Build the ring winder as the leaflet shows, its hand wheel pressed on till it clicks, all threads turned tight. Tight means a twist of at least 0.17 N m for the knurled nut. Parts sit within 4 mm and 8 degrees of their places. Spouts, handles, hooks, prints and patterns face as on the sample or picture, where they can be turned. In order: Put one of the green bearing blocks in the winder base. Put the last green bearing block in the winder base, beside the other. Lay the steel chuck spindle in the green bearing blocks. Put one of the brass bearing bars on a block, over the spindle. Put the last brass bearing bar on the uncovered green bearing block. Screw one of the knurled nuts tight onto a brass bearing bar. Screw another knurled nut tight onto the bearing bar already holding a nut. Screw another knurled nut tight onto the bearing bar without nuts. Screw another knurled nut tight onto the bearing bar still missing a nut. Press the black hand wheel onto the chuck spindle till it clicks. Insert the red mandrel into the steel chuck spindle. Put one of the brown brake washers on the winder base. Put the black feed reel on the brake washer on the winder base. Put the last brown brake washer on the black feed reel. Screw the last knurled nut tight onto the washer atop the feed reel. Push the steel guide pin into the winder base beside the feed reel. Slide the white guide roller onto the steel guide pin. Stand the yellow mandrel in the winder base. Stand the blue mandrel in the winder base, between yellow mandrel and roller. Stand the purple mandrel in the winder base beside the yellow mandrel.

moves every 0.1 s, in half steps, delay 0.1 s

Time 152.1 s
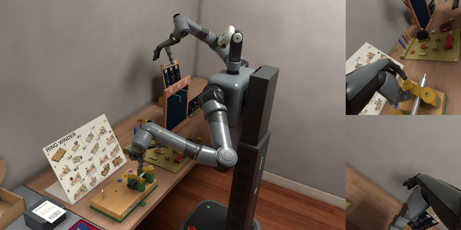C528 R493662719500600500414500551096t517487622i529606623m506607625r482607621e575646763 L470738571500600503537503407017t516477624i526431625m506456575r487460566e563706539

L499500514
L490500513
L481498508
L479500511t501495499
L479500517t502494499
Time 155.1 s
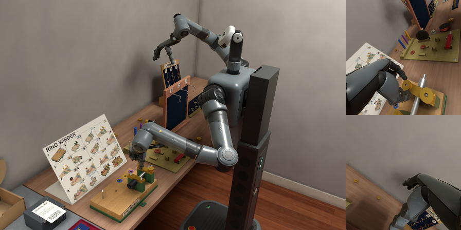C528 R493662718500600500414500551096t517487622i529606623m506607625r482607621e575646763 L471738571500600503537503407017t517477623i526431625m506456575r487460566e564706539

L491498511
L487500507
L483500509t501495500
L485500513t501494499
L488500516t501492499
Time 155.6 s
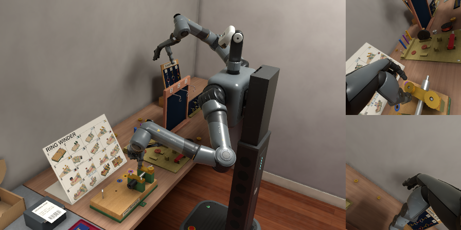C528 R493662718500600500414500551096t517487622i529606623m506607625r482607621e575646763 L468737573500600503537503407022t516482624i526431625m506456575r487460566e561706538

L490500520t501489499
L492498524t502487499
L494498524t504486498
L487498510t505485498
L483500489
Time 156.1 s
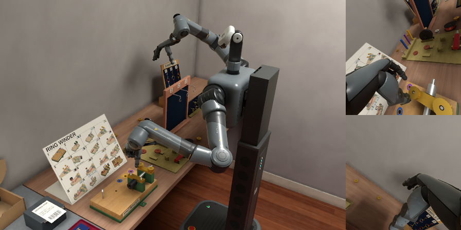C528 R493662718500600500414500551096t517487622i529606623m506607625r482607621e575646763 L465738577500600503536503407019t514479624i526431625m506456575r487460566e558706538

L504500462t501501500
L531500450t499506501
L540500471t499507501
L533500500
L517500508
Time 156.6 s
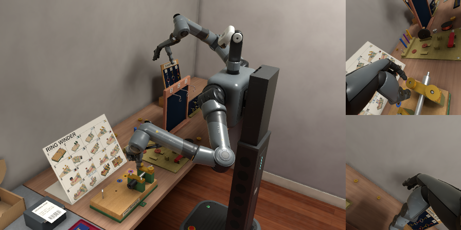C528 R493662718500600500414500551096t517487622i529606623m506607625r482607621e575646763 L469738570499600503536503407015t518474623i526431625m506456575r487460566e562706538

L504500505
hold
hold
L500500500
hold
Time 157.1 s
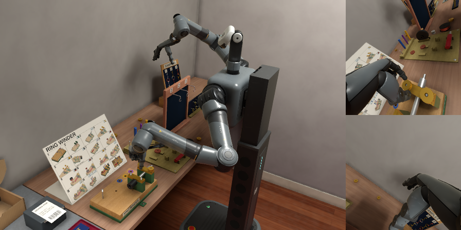C528 R493662718500600500414500551096t517487622i529606623m506607625r482607621e575646763 L471738570500600503537503407017t517476623i526431625m506456575r487460566e564706539

Lt500496500i500504500
hold
Lt500496500i500504500
Lt500501500i500504500
Lt500494499i500506499
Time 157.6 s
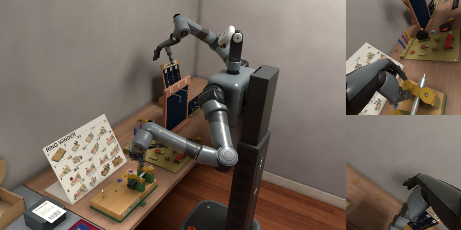C528 R493662718500600500414500551096t517487622i529606623m506607625r482607621e575646763 L471738570500600503537503407013t517474624i525434625m506456575r487460566e564706539

Lt501478493i498521492m500500497r500500498
Lt504463485i497533483r500500497
Lt505460482i497536480m500500497
L500498500499508502500t506460482i497536479m500500497r500500497
L499498502499522502500i497537479m500500497r500500497
L497498500500532500500t509461482m500500497
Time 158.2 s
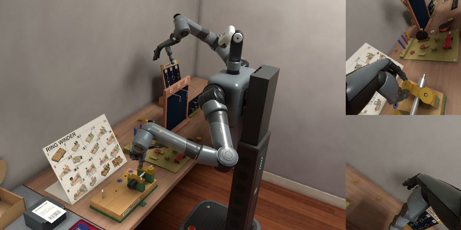C528 R493662718500600500414500551096t517487622i529606623m506607625r482607621e575646763 L471738571499600503535503406009t514472623i525437624m506456571r487460563e564706539

L497498500500534500500m500500497r500500497
L497498500500534500500
L499498502500536500500m500500497r500499497
L499498502500536500500
L499498502500536500500m500500497r500499498
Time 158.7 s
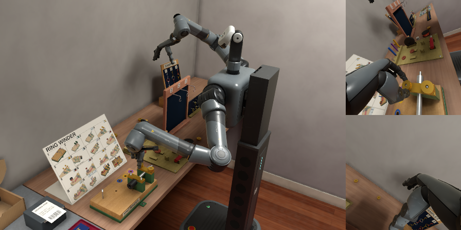C528 R493662718500600500414500551096t517487622i529606623m506607625r482607621e575646763 L471738571500600503505503400009t515472623i525437624m506456567r487459559e555704537

L499498502500530500500
L499500502500520500500
L500500500500514500500t507460481m500499499r500499499
L500498500500512500500
L503498500498510499500
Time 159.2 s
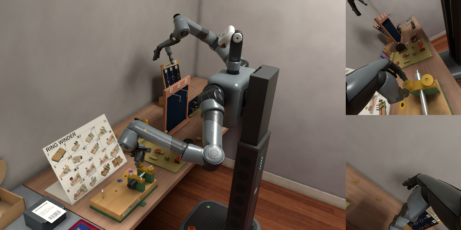C528 R493662719500600500414500551096t517487622i529606623m506607625r482607621e575646763 L471738571500600503482503402008t514470623i525437624m506456564r487458557e549703536

L503498500500510500500
L503498500500514500500e490480490
L503498500500522500500e481462483
L504498498498524499500
L504498498498518499500e485482493
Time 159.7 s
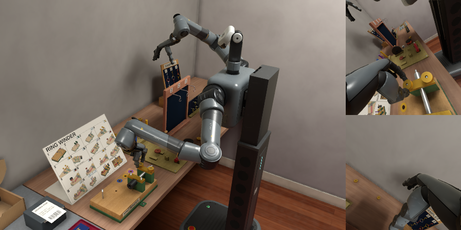C528 R493662719500600500414500551096t517487622i529606623m506607625r482607621e575646763 L470738572501600502469503405008t515471623i525437624m506455563r486457556e545698534

L504498498500514500500
L505498496500512500500
L505498496500510500500e492486497
L505500496498510499500e492480494
L503500500500498500500e502506501
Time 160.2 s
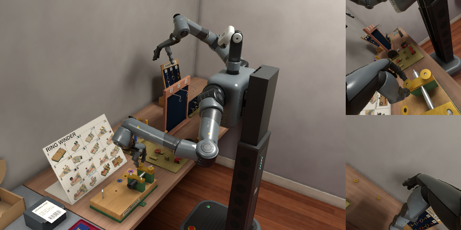C528 R493662719500600500414500551096t517487622i529606623m506607625r482607621e575646763 L470738572501600502458502409008t516471623i525437624m506455563r486457556e542695533

L501498498t508462482
hold
hold
hold
L507498498498508499500e495488496
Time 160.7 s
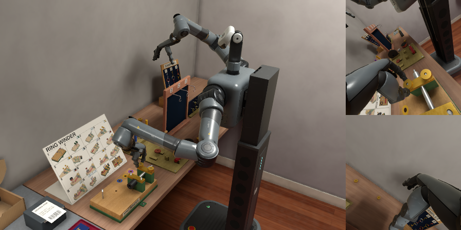C528 R493662719500600500414500551096t517487622i529606623m506607625r482607621e575646763 L470738572501600503459503409008t517471623i525437624m506455563r486457556e543696533

L507498498498516499500e490476493
L508498499500522497500e482466491
L508498499500526497500e477458490
L510498497498530499500e473456492
L510498497500530500500e478466496
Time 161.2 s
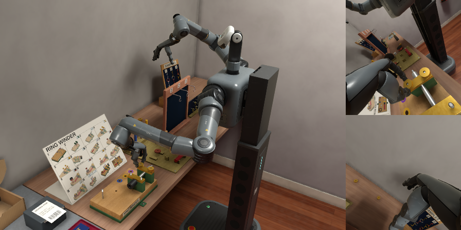C528 R492662719500600500414500551096t517487622i529606623m506607625r482607621e575646763 L470738572502600502447503415009t518471623i525437624m506455563r486457556e539689531

L508498496500522500500e484476498
L504498498500500500500e500500500
hold
hold
hold
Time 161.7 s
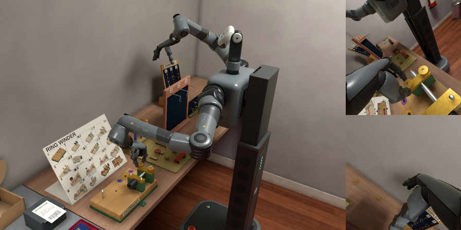C528 R493662719500600500414500551096t517487622i529606623m506607625r482607621e575646763 L470737573501600502439502421009t520471623i525437624m506455563r486457556e536685531

hold
Lt504462482
L506498495500504500500
L508500493500508497500
hold
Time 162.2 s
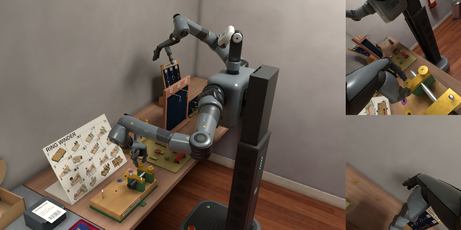C528 R493662719500600500414500551096t517487622i529606623m506607625r482607621e575646763 L470738573501600502438502422009t519471623i525437624m506455563r486457556e536685531

L501500498500498500500
hold
hold
Lt508469484i497536479
L498498486499500502500t504487494i497533480
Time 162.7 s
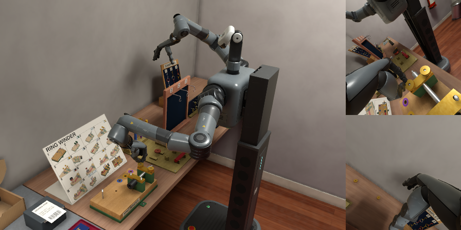C528 R493662719500600500414500551096t517487622i529606623m506607625r482607621e575646763 L471738574502600503437503422000t517447614i524443623m506455563r486457556e535686531

L499502494500500500500
Lt505486493i497534479
Li497533479
Lt506484491i497533479
hold
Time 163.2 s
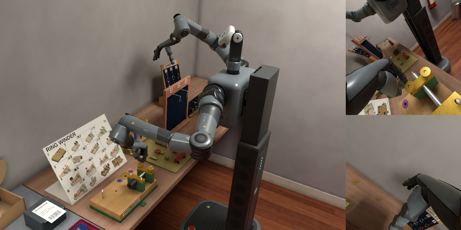C528 R493662719500600500414500551096t517487622i529606623m506607625r482607621e575646763 L472738575502600503438503422000t515446615i524446623m506455563r486457556e536686531

L495500491i497533478
hold
Lt504496497i498521488m500500502r500501502
Lt500518505i500497500m500501507r500501505
Lt497534507i502480503m500501507r500502509
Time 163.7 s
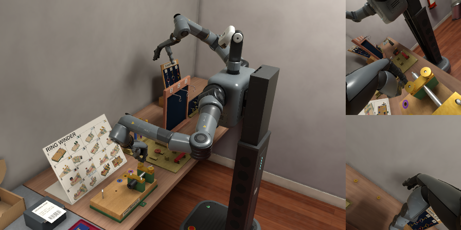C528 R493662719500600500414500551096t517487622i529606623m506607625r482607621e575646763 L471738575502600503437503422000t514446615i524447623m506454564r486458557e536686531

Lt498533506i502477503m500500506r500501508
Lt499536506i502481502m500500505
Lt505527503i501493500m500501505r500500502
Lt505510501i500500499
Lt503498501
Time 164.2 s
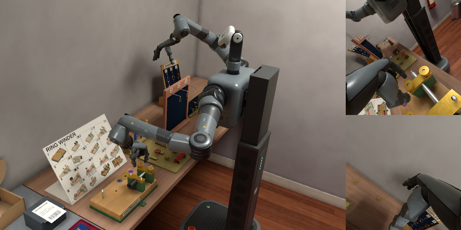C528 R493662718500600500414500551096t517487622i529606623m506607625r482607621e575646763 L471738573501600503438503422029t514485623i526423626m506456574r487459566e536686531

R502500504 L500500503t501493501i500502499
L500498500t500494501
L499486494
L498472496t500499500i500499500
L490464525500500503500t500501500
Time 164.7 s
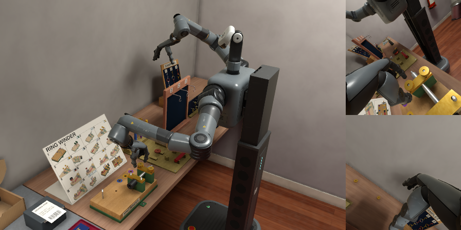C528 R493662719500600500414500551096t517487622i529606623m506607625r482607621e575646763 L471737573501600502438503422025t517482624i526426625m506456575r487459566e536686531

L480464558502500504500
L474476583505500504500i500499500e454488510
L468488597505500504500e447484512
R498500499 L468494604506500505500
L468494604506500505500
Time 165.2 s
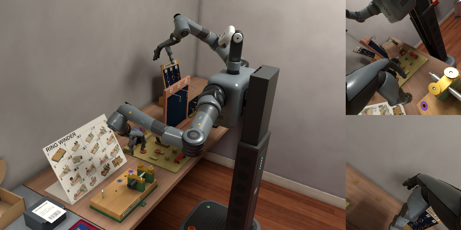C528 R493662719500600500414500551096t517487622i529606623m506607625r482607621e575646764 L465729590499600505437503422026t517483624i526425625m506456575r487459566e526683533

L467494601505500506500
R500500500 L467496601507500508500
L467496606508500506500
L466496603508500506500
L467496606508500506500
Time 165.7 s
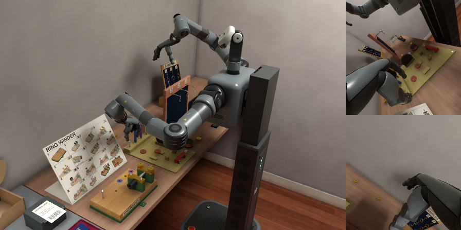C528 R493662719500600500414500551096t517487622i529606623m506607625r482607621e575646763 L456728618494599509437503422026t517483624i526425625m506456575r487459566e509681542

L468498607508498506500
L474502606505498506500
L480510608505500506500
R502500501 L490518608508500506500
L498524607508500506500
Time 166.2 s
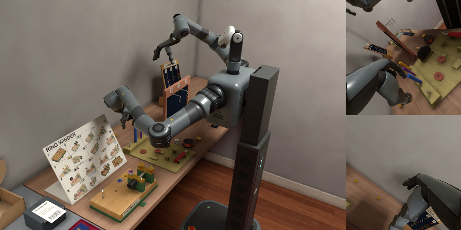C528 R493662718500600500414500551096t517487622i529606623m506607625r482607621e575646763 L449728647490598514437504422026t517483624i526425625m506456575r487459566e493691558

L505532605508500506500
L511538604507500508500
L515540602505500506500
L515540602506498505500
L515540602508498506500
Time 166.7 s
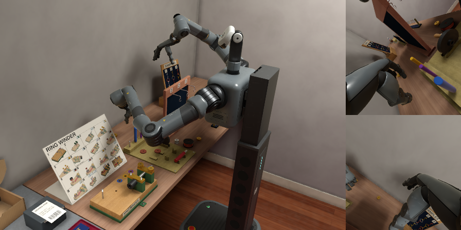C528 R493662719500600500414500551096t517487622i529606623m506607625r482607621e575646763 L450737676485597519437505423026t517483624i526425625m506456575r487459566e487701576

L515542602507500508500
L514542599505500506500
L516540601506500505500
L516540601508500506500
L516542601507500508500
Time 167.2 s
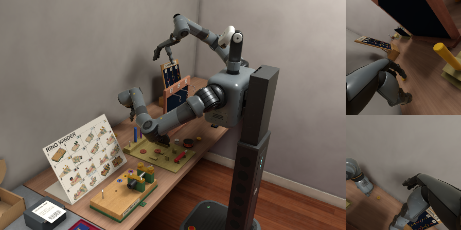C528 R493662719500600500414500551096t517487622i529606623m506607625r482607621e575646763 L453748704481595524437507423026t517483624i526425625m506456575r487459566e485708597

L515540595505500506500
L512534585505500504500
L509524560505500504500
L506516538
hold
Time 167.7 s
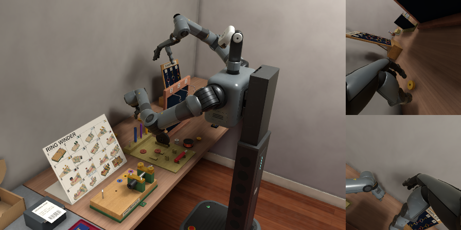C528 R493662719500600500414500551096t517487622i529606623m506607625r482607621e575646763 L456757727477593528436507423026t517483624i526425625m506456575r487459566e488710617

L502502504
hold
hold
L500506500
L499514502
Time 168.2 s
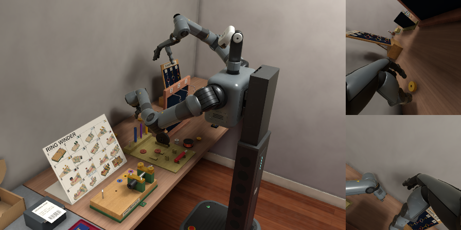C528 R493662719500600500414500551096t517487622i529606623m506607625r482607621e575646763 L457758729476593529436507423026t517483624i526425625m506456575r487459566e488710619

L500520500
L502522501502500501500
L502520501
L500514500
L498508499
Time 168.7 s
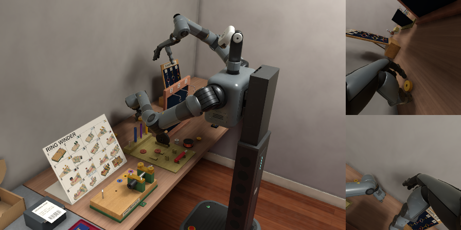C528 R493662719500600500414500551096t517487622i529606623m506607625r482607621e575646763 L457763730476593529436508423026t517483624i526425625m506456575r487459566e489711620

hold
Lt500496500i500502500
Lt500494500i499505500
hold
Lt501495500i500505500
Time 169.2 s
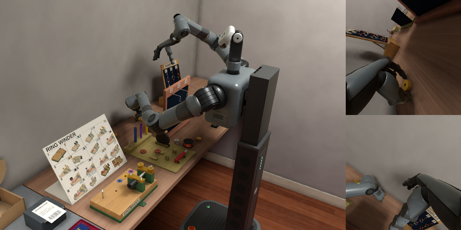C528 R493662719500600500414500551096t517487622i529606623m506607625r482607621e575646763 L457764729476593529436507423022t516480624i526428625m506456575r487459566e490711620

Lt501495500i500505500
Lt501495500i500505500
Lt501494500i500505500
Lt501494500i500505500
Lt501498499i500501499
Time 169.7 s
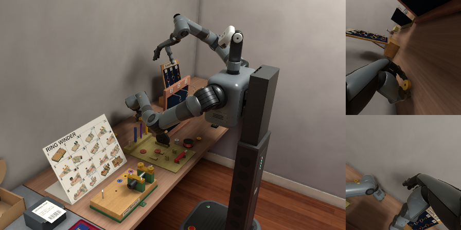C528 R493662719500600500414500551096t517487622i529606623m506607625r482607621e575646763 L457764729476593529436507423013t516475624i525434625m506456575r487459566e490711620

Lt501493498i499506498m500500498r500500499
Lt502487496i499512496m500500497r500500497
Lt502484495i499515495
Lt502485496m500500497r500500497
Lt502490498i499510497m500500497r500500497
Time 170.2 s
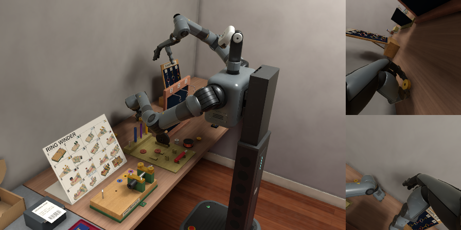C528 R493662719500600500414500551096t517487622i529606623m506607625r482607621e575646763 L457764729476593529436507423010t515472623i525435624m506456572r487459564e490711620

Lt503493499i500508498m500500497
Lm500500497r500500497
Lt503494499i500506499m500500497
L500498500m500500497r500499497
L500486500m500500497e491492495
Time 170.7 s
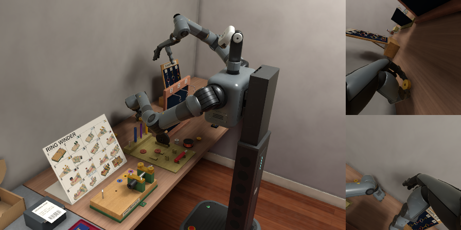C528 R493662719500600500414500551096t517487622i529606623m506607625r482607621e575646763 L457764729476593529436508423012t516473623i525435625m506456568r487459560e490711620

L500472497t501493499
L496460476500494500500
L494452452500488500500m500499499r500499499
L489452426500482500500i499508498
L484458407501480498500t501493498m500499499
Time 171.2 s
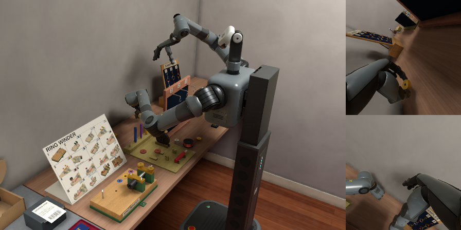C528 R493662719500600500414500551096t517487622i529606623m506607625r482607621e575646763 L455754722474592528441507419012t516473624i525435625m506456565r487458557e487710612

R500500497 L484464399500478497500t501491498i499509497
L484466399498480499500t502489497i499511496
R502500501 L485468402500482500500t502488497i499512496m500500499
L485468402500480500500t503486497i499513496
L484466399498480499500t503485496i499514495
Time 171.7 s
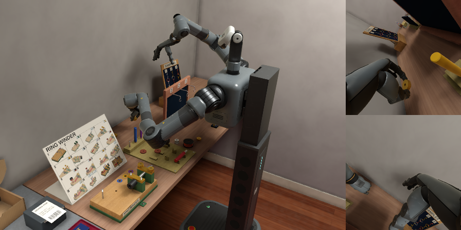C528 R493662719500600500414500551096t517487622i529606623m506607625r482607621e575646763 L451745695469592523458508410011t515473623i525436624m506455564r486458557e489710585

L483464398498480499500
L483466398498480499500
L483466398500480500500
L483466401500482500500
L484466399498480499500
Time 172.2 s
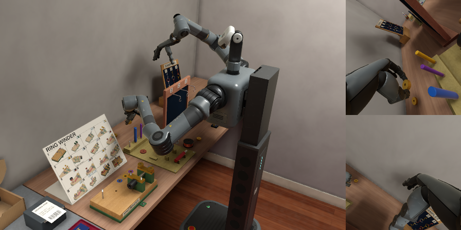C528 R493662719500600500414500551096t517487622i529606623m506607625r482607621e575646763 L446735666466592517476508403011t515473623i525436624m506455563r486458557e497702561

L487470399498480499500
L491472397498480499500
L498478395498480499500
L505484392500480500500e580480445
L512490393499480502500e590502456
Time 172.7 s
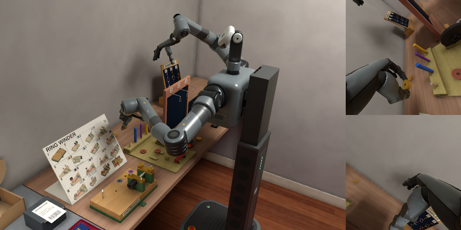C528 R493662719500600500414500551096t517487622i529606623m506607625r482607621e575646763 L444727638464593510495508400011t515473623i525436624m506455563r486458557e512689542

L517496392497478500500
L520498392498478499500
L523500391498478499500
L523502391498480499500
L524502390498480499500
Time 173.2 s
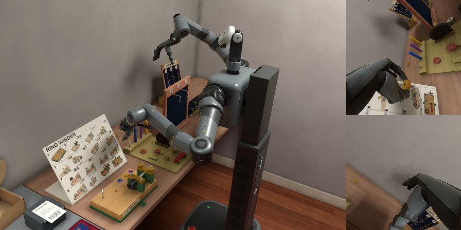C528 R493662719500600500414500551096t517487622i529606623m506607625r482607621e575646763 L450726609462593502514508401011t515473623i525436624m506455563r486458557e538692532

L525502393500480500500
L525502393500478500500t505485496
L525502393498478499500
L525500393498480499500e566528523
L525502393498480499500e556550536
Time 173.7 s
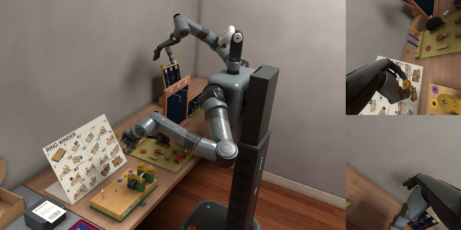C528 R493662719500600500414500551096t517487622i529606623m506607625r482607621e575646764 L456726579463593495532508406011t517473623i525436624m506455563r486458557e562695533

L525506396500478500500e548548537
L522514409498480499500e539526525
L519522426498482499500e531510516
L510528457498488499500
L501526486500492500500
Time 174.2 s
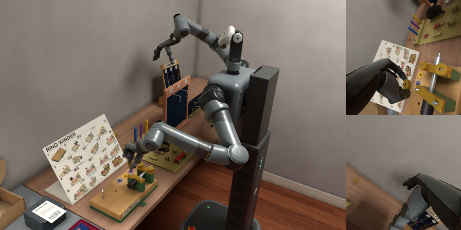C528 R493662719500600500414500551096t517487622i529606623m506607625r482607621e575646763 L462730555464593488549508413011t517473623i525436624m506455563r486458557e575704541

L497516500
L500506503
hold
Lt502485496
hold
